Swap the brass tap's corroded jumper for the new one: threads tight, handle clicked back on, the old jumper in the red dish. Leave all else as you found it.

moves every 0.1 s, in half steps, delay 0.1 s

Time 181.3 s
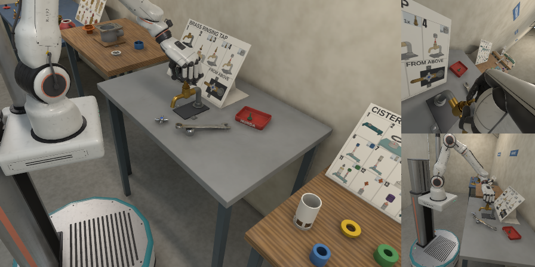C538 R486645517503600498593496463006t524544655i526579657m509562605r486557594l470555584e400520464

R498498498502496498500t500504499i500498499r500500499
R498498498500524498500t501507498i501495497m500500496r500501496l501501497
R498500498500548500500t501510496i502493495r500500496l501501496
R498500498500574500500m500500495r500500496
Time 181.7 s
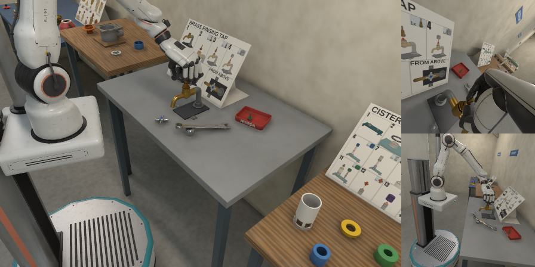C538 R485645517504600498591496459003t524546655i526578657m509562602r486557591l470556582e398519463

R496498498500596500500t501510497i501492496m500500495r500500496l501501496
R496498500500608500500r500500496
R496500500500610500500t502509497m500500496r500501496l501501497
R496500500498610502500m500500496r500501496l500501497
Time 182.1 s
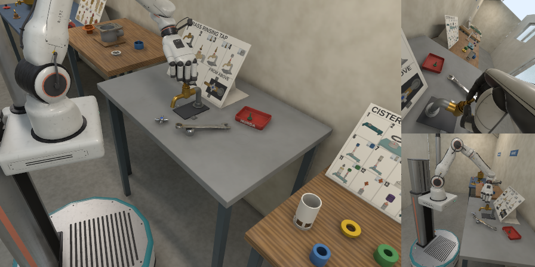C538 R485645517503600497542496409002t523547655i526578657m509562597r486557586l470557578e408526476

R496500500500610502500
R498502500500608502500t503509496m500500496r499501496l500501497
R498502500502610502500
R498502502502610502500m500501497r499501497l500501498
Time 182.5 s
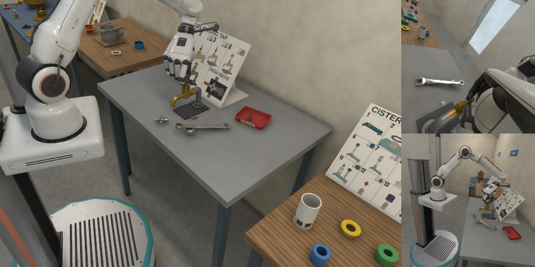C538 R484645518500600495463496407002t523547654i526578657m509562592r486558582l470558574e424538486

R498500502502610502500
R500500502502610502500m500502498r500502499l500501499
R500500500504606502500t502507498i501494498m500501499
R500500500504584500500t500502499i500498499m500499500r499500500
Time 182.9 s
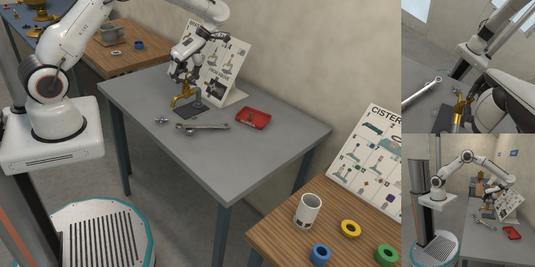C538 R484645519496600497407495463003t524547654i526578656m509564589r486560580l469560573e436545483

R500500498504564500500t500499500i500501500m500499501r500499500l500499501
R500500498504534500500t500499500i500501500
R500500498504512500500t501499500i500502500
Rt501498500i500502500l501500500
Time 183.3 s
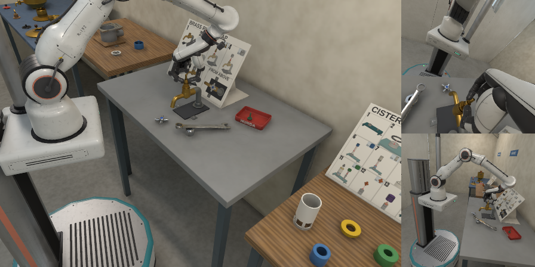C538 R484645519495600499400495501005t523545654i526579657m509563590r486559580l468559573e438543476

Rt501494501i499507500m500499503r500499502l501499502
Rt501494501i499509500m500499508l501497504
Rt501497501i499507500m500498510r500499508l500499503
Rt500502500m500500509r500499506l501498508
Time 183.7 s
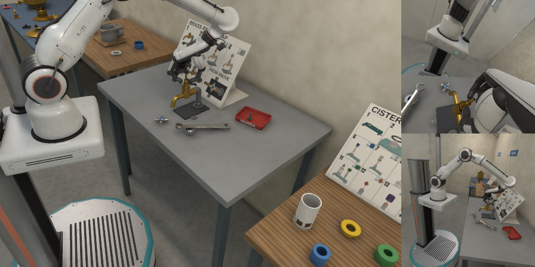C538 R484646519495600500400495502014t524540655i525588657m509562596r486558583l469557576e438543476

R498498496500484500500t500504500m500500507
R496498496500460500500t500504500m500500503r500500503l501499506
R496498496500432500500m500500503r500500503
R498498496500406500500r500500503
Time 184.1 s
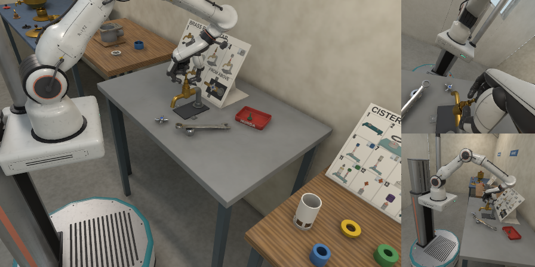C538 R484646519496600500402496481011t524543655i525590657m509561604r486557590l470555583e438544478

R498500494498394500500r500500503
R498498494498390498500r500500503
R500498494498392498500
R500496494496390498500
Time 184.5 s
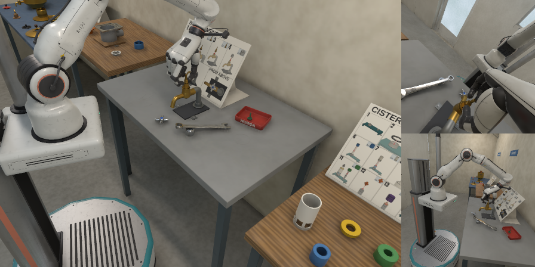C538 R484646518497600499443497418010t524544655i525590657m509561605r486557593l470555584e431542485

R500496496496390498500t500501499
R500496496496390498500t500501499i500499500
R502496496498390498500i500495500
R502496496500390498500
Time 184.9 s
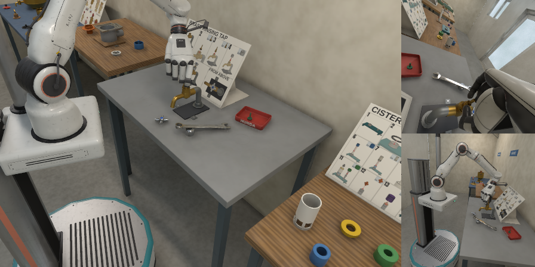C538 R485646517500600496522496402010t524544655i525589657m509561605r486557594l470555584e417532483

R502496498500392498500i501495500
R502496498500394498500t500501500i501495500
R500496498500410498500i501495500
R498498498502430498500i500495500
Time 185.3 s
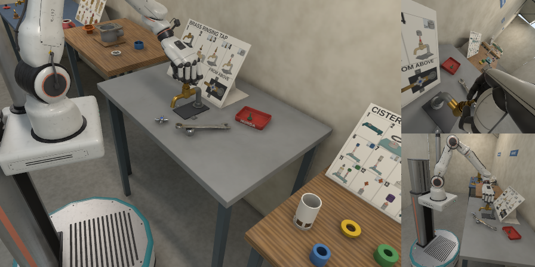C538 R486646517503600498585496447007t524543655i526582657m509561605r486557594l470555584e403522469

R498498500502456498500i500495500
R498498498502482498500i501494500
R498498498502510498500t500504499i501498498m499501500r500500499
R498498498500536498500t500507498i501495496m500500496r500500496l500501497
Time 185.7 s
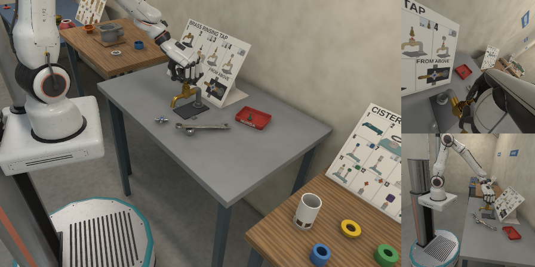C538 R486645517504600499595496470005t525544655i526578658m509561605r486557594l470555584e397519461

R496500498500564500500t501509497i501493495m500499495l501501496
R496498498500588500500m500500495r500500496
R496498498500600500500t502510497i502491496m500500495r500500496l501501496
R496500500498608500500m500500496r500500496
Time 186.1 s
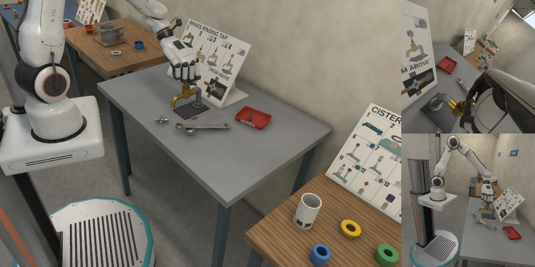C538 R485645517504600498568496427003t524546655i526578657m509562600r486557589l470556580e403522470

R496500500500612502500i501492496m500500496r500501496l500501497
R496500500500610502500m500500496r500501496l500501497
R498500500500608502500m500500496r499501496l500501497
R498502502500610502500t502510496m500500496r499501496l500501497
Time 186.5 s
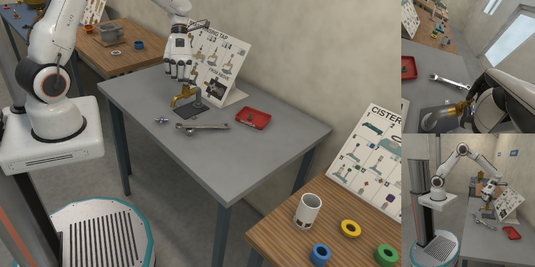C538 R484645517501600496493496400002t523546655i526578657m509562594r486558584l470558576e418533484

R498502502502610502500
R498502502502610502500m500501497r500502498l500501498
R498502500504608502500
R500502500504608502500m500502498r500502499
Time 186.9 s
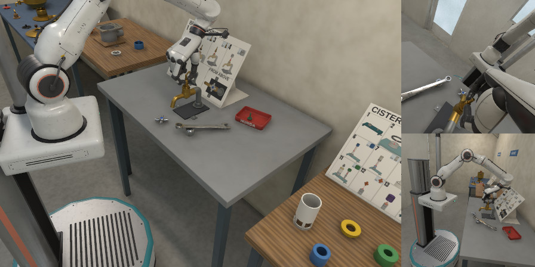C538 R483646518498600496422496437002t523547655i526578657m509562590r486559580l469559573e432543486

R500500500504598502500t502505498i501496498m500501500r499500500
R500500500504576502500t500500501i500500501m500499501r500499501l500500501
R500500498504548500500t500499500i500501500
Rt500498500i500502500
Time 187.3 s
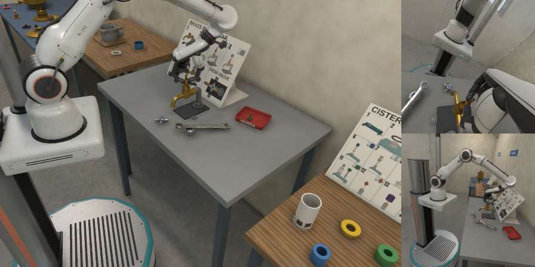C538 R484646519495600499400495496004t523546655i526579657m509562590r486559581l469560573e438544478

R498500498502506500500t501498500i500502500
R498500498t501498500i500503500
R498498498502500500500t501494501i499509500m500499506r500499503l501498503
Rt501496500m500499509r500499505l500499504
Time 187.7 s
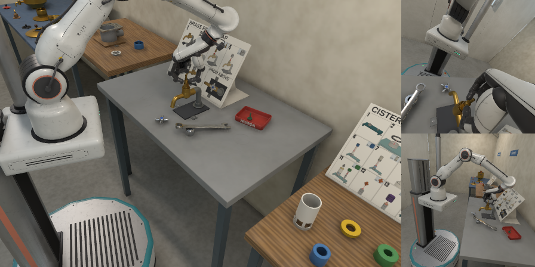C538 R484646519495600500400495502008t523543655i526582657m509562590r486559581l468559574e438543476

Rt501499500m500500509l501497507
R500498496500494500500t500503499m500501508r500499503l501499505
R498498496500474500500t500504500m500501506r500500503
R498500496500450500500r500500503l500500502
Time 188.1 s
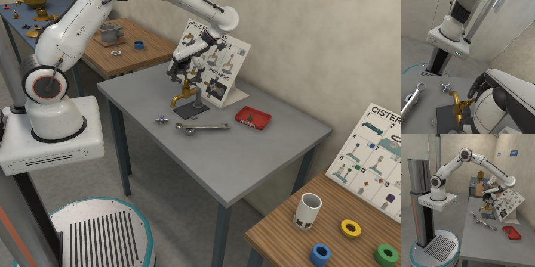C538 R484646519495600500400495497013t524542654i525589657m509561602r486557587l469557581e438543476

R498500496500422500500t500502500r500500503l500500502
R498500496500402500500m499500501r500500503l500500502
R498498496498392498500r500500503l501500502
R498496494496392498500m500500501r500500503l501499501
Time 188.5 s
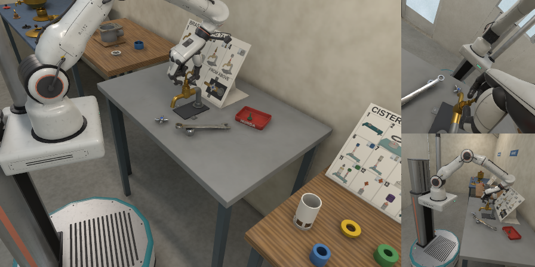C538 R484646518496600500420497440010t524544655i525589657m509562605r486558591l469557583e435544483

R500498494496390498500l501499501
R502498494498390498500r500500502
R502496494498390498500
R500494496498388498500i500496499
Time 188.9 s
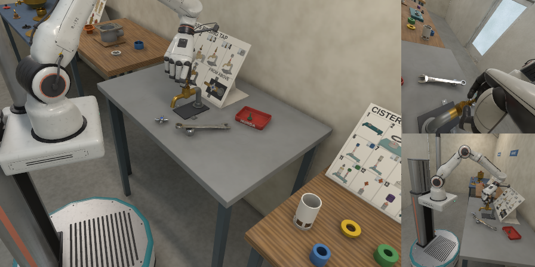C538 R484646517499600498489497401011t524544655i525589657m509562605r486557594l470556584e423537485

R500496498498392498500i500494500
R502496498498392498500i500494500
R502496498498394498500i501495500
R500496498500400498500i501494499
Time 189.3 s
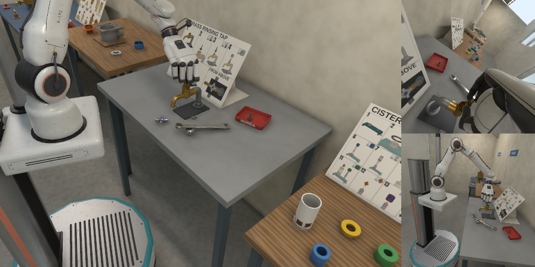C538 R485646517502600497565496424008t524544655i525584657m509562605r486557594l470556584e408526476

R500498498502416498500i501494500
R498498498502438498500i500495500
R498498498502468498500i500498500
R498498498502492498500t500505499i500497498m500500499r500500499
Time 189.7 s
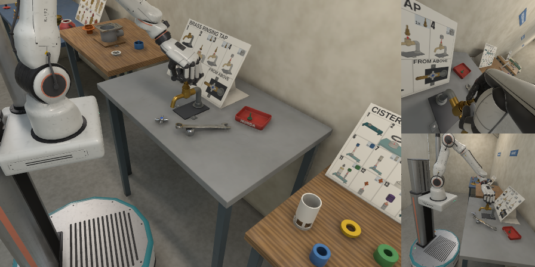C538 R486646517504600498595496470006t524544655i526579658m509562605r486557594l470556584e398519462

R498498500502522498500t500508498i501494496m500500496r500500496l500500497
R498498498502548498500t501510497i502491495m500499495l501500496
R498498498500574500500m500500495r500500496l501501496
R496498498500594500500t502509497i502491496m500500495r499500496l501501496
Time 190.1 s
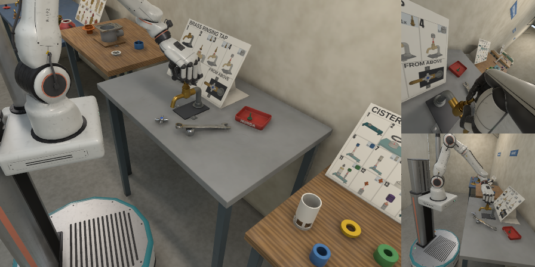C538 R485646517504600499586496449002t523546655i526578657m509561601r486557590l470556581e399520464

R496500500500604500500t502510496i501492496m500500496r499500496
R496500500500610502500m500500496r500501496l500501497
R496500500500612504500t503510496m500500496r500501496l500501497
R496500500500610504500m500500496r500501496l500501497
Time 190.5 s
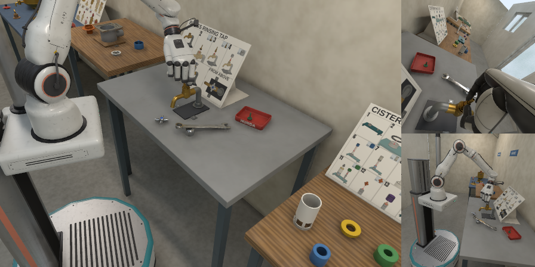C538 R484646517502600497525496403002t523546655i526577657m509562595r486558585l470557577e411528479

R498500500500608502500m500500496r500501496l500501497
R498502502500608502500
R498502502502610502500m500501497r499502498l500501498
R500500502502610502500
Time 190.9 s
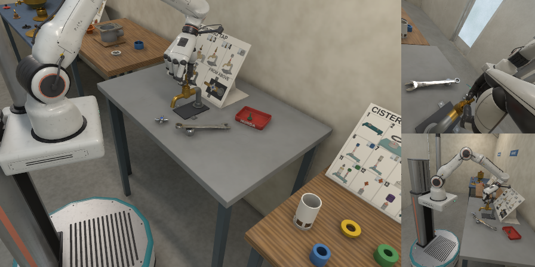C538 R483646518499600496447496415002t523547655i526578657m509562591r486559581l469559573e427540487

R500500502502610502500m500502498r499502498
R500502500504606502500t502508497i501494497m500501500r500501499
R500500500504590500500t501503499i501498499
R500500498504566500500t500499500i500501500m500499501r500499501
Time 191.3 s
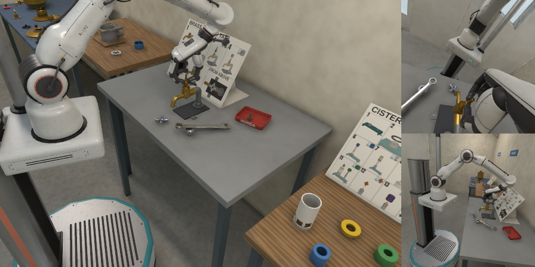C538 R483646519496600498402496479003t523546654i526577657m509564589r486560580l469559572e437545481

R500500498504536500500
R500500498504514500500t500498500i499502500
Rt501498500i500502500
Rt501495501i499506500m500499502r500500501l500499502
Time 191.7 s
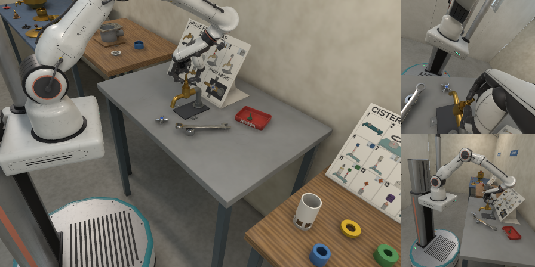C538 R484646519496600500400496502005t522545654i526580657m509563590r486559580l469559572e438543476

Rt502493502i499510500m500499508r500497504l501498505
Rt501497501i499508500m500499509r500498508l500499504
Rt501502500m499500509r500500506l501498507
R498498496500486500500t500505499m499500507r500500504
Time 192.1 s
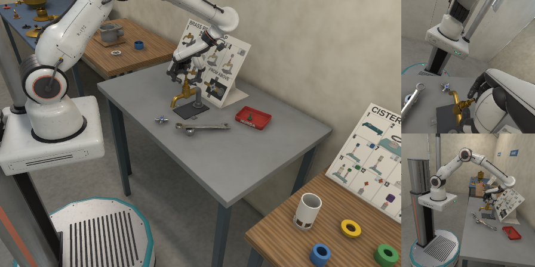C538 R484646519496600500400496502015t524539655i525589657m509561598r486557587l469557577e438543476

R498498496500464500500m500500503r500500503l501499505
R498498496500440500500i500499500m500500503r500500503
R498498496500418500500t500501500m500501503r500500503l501500502
R498500494500406500500r500500503l501500502
